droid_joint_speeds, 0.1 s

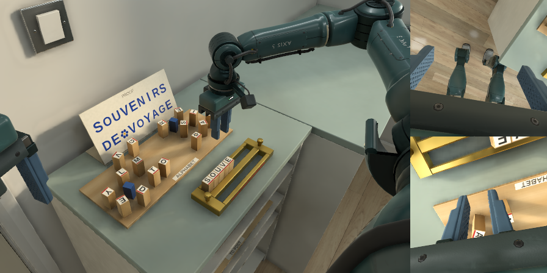R joints 113 75 -122 109 -87 80 50, 401 -386 77, -1 1 -100, 33 94 0, 25. L joints 118 25 -97 85 115 -97 60, 471 94 283, 0 0 -100, 0 -100 0, 110. Torso joints 357. Base. Camera 226 162 558, 27 -70 -66, -92 -39 3

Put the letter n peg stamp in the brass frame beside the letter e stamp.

[0.02, -0.07, -0.06, -0.26, 0.01, -0.02, 1.65, 0.77, 0.00, 0.00, 0.00, 0.00, 0.00, 0.00, 0.00, 0.00, -0.002, 0.000, 0.000, 0.00]
